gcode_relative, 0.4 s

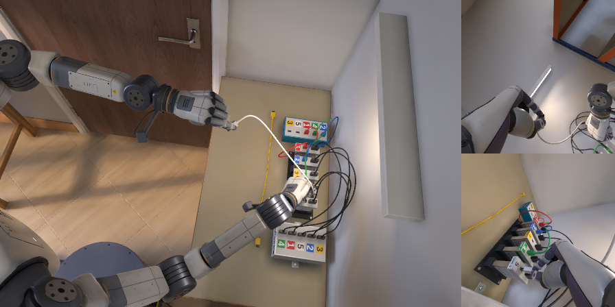R 668 -514 954, 27 -53 -81, 92 40 4, 0, tips 15 40 125, 16 52 126, 6 44 66, -10 42 59, -21 41 53. L 600 -263 1250, 43 -69 -58, 4 65 -75, 0, tips 15 -38 124, 16 -56 126, 7 -45 63, -10 -43 56, -22 -41 51. Base. Camera 255 -473 2000, 35 20 -91, 58 -82 4

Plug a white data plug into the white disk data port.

T1 G91 G1 X0.8 Y1.2 Z-2.5 A-1.2 B0.7 C0.0 S0.0
